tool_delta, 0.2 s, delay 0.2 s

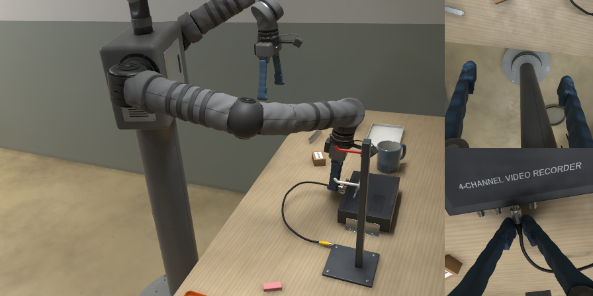R 272 779 1148, -11 99 6, -43 0 -90, 10. L 108 524 1354, 0 100 0, -49 0 -87, 124. Camera 817, -5 47 88, 100 10 0

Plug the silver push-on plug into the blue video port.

R504501499500500500490 L500500500
